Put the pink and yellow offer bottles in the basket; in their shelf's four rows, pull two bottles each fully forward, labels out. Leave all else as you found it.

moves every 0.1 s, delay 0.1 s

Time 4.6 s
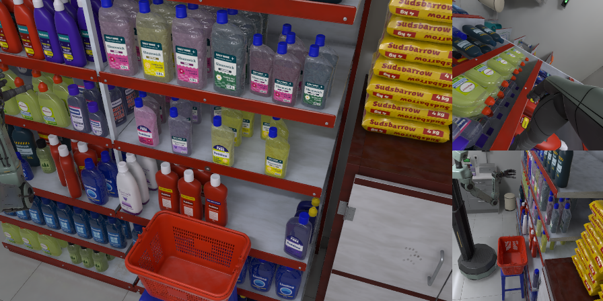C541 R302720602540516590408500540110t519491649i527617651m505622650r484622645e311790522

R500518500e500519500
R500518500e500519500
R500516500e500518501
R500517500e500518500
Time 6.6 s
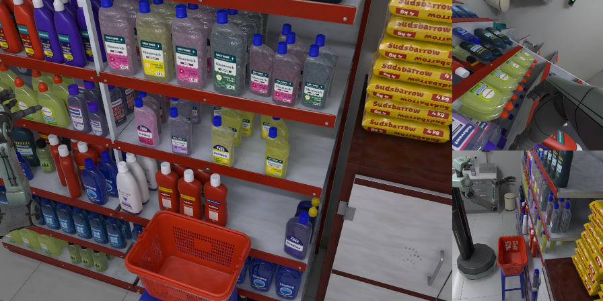C541 R307740598544516588411500545110t519491649i527617651m505622650r484622645e312811519

B460502450
B456502444
B453503441
R500500499 B451503439
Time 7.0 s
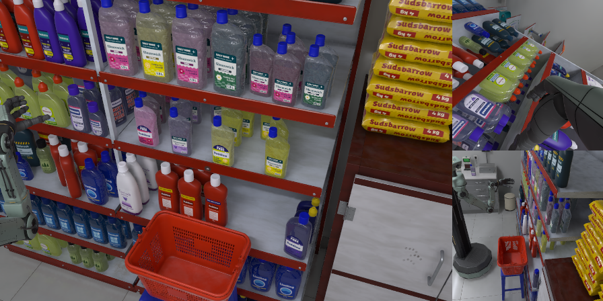C541 R322740583557516581418500558110t519491649i527617651m505622650r484622645e314811505

B451503439
B451503439
B453503441
B455503445
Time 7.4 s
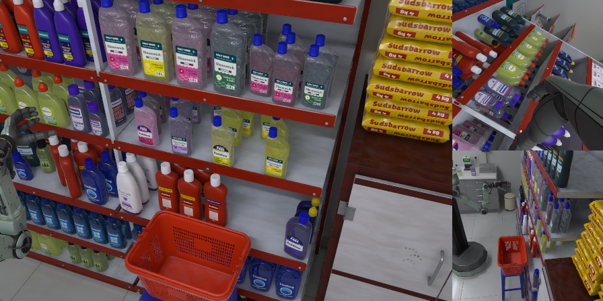C541 R336740561572515568431500572110t519491649i527617651m505622650r484622645e314811486

R500500501 B460502451
B465502457
B471501464
R501501502 B478501473
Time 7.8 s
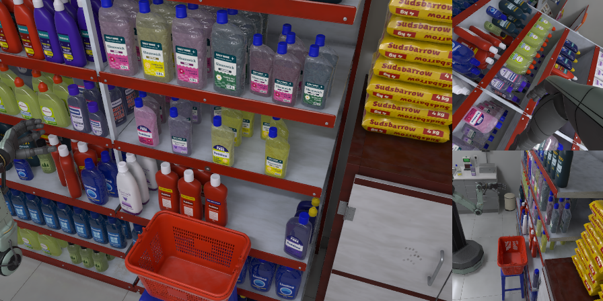C541 R344740541581515556443500582110t519491649i527617651m505622650r484622645e311811471

B486501482
R500501501 B493501491
B501501494
B509500489
